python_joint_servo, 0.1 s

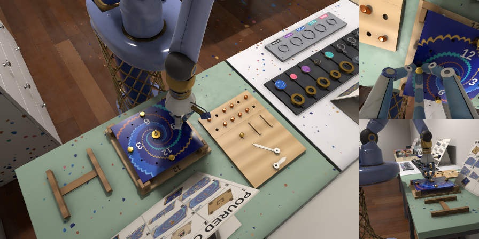R joints -26 40 -44 128 55 33 42, 407 -75 60, 1 0 -100, -22 -98 -1, 14, tips 0 -15 146, 13 7 146, -13 7 146. Torso joints 587. Base. Camera 721 -294 715, -41 29 -86, 55 83 1
arm.servo_j([-0.446, 0.690, -0.769, 2.237, 0.954, 0.582, 0.731])
arm.gripper.move(0.014)
arm.move_thumb(0.000, -0.015, 0.146)
arm.move_index(0.013, 0.007, 0.146)
arm.move_middle(-0.013, 0.007, 0.146)
torso.move(0.587)
base.move(0.000, 0.000, 0.000)

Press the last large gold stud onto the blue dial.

arm.gripper.move(0.000)
arm.move_thumb(0.000, -0.007, 0.143)
arm.move_index(0.005, 0.002, 0.142)
arm.move_middle(-0.004, 0.000, 0.141)
